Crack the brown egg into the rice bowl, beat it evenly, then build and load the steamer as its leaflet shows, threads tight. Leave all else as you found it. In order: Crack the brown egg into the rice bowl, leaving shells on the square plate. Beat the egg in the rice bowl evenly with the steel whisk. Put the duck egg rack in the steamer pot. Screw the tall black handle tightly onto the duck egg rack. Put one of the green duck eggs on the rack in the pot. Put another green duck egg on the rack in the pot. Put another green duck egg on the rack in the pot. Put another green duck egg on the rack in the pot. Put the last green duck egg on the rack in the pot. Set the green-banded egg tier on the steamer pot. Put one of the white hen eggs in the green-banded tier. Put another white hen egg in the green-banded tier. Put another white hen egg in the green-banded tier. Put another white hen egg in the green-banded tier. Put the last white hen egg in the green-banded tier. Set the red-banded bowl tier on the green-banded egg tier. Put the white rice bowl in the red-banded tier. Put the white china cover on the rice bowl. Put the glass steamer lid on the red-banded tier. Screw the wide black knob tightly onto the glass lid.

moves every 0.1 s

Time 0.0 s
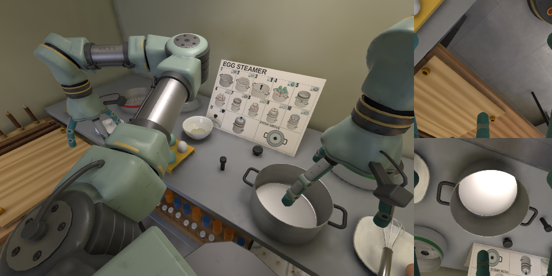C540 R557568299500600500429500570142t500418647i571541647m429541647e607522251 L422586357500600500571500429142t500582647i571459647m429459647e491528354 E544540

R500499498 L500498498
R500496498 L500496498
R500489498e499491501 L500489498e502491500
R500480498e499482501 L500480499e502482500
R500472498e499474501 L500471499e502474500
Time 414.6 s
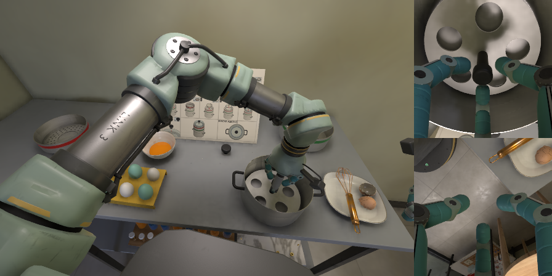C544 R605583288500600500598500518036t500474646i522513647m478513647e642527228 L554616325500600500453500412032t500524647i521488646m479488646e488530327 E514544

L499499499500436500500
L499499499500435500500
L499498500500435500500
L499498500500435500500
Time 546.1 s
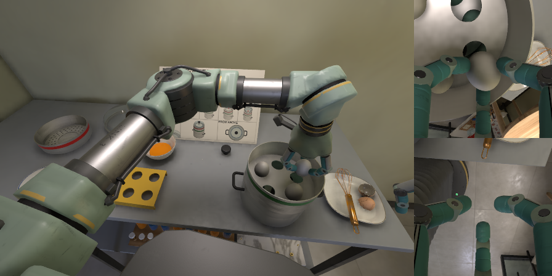C544 R604584287500600499585500447030t500477646i520512646m480512646e643530229 L567597326523597507539484591033t500525646i521488646m479488646e484546331 E514544

L498519499
L499514499
L499508499
hold
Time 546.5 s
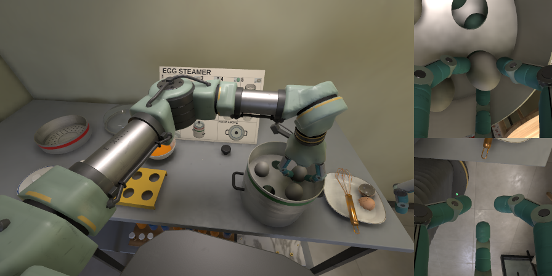C544 R604584287500600499585500447030t500477646i520512646m480512646e643530229 L567603326523597506539485591033t500525646i521488646m479488646e484550332 E514544

hold
hold
Lt500498500i496502499m503502499
Lt500501500i499500500m500501500
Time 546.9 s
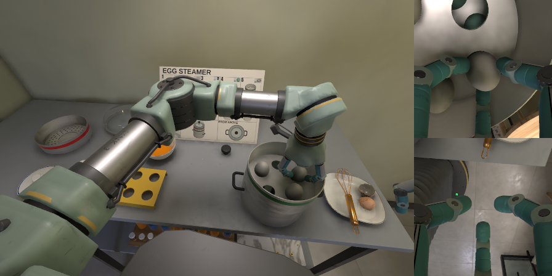C544 R604584287500600500585500447030t500477646i520512646m480512646e643530230 L568604326523597507539484591034t500525646i521487646m478487646e484550332 E514544

Lt500502500i501499500m499499500
Lt500503500i502499500m498499500
Lt500502500
Lt500501500
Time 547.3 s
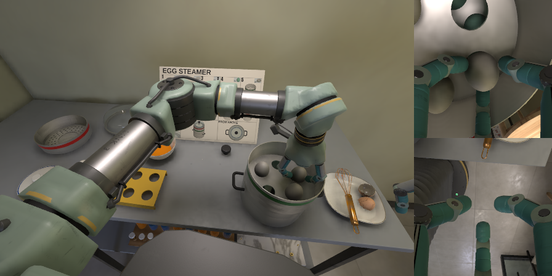C544 R604584287500600499585500447030t500477646i520512646m480512646e643530230 L568604326523597507539484591039t500528646i524486647m476486646e484551332 E514544

L498494498t500499500
L496485498e500497501
L494473497e497489501
L492463497t500501500i502499500m499499500e496480501
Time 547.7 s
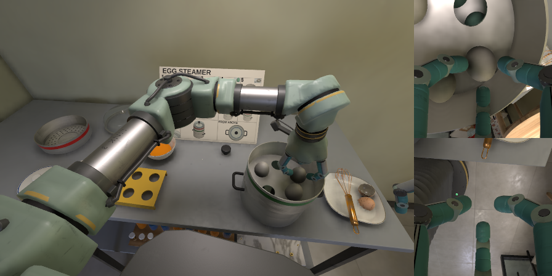C544 R604585287500600499585500447030t500477646i520512646m480512646e643530229 L567600326523597507539484591039t500527646i524486647m476486646e483549332 E514544

L484460498
L470466499499502502500t500502500m498499500
L453476501498503503500t500502501
L441487501497505504500
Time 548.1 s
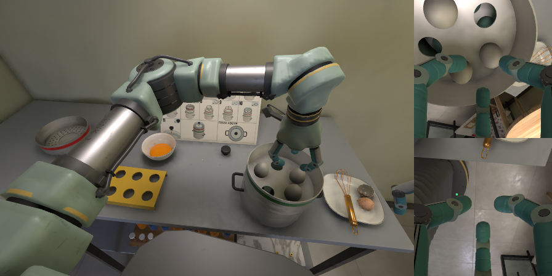C544 R604586287500600499585500447030t500477646i520512646m480512646e643530230 L556589326522598505542486590043t500529646i525485647m474485646e476542334 E514544

L434497502497505504500
L431502501497506505500
L431505502497505505500
L432507501497505506500
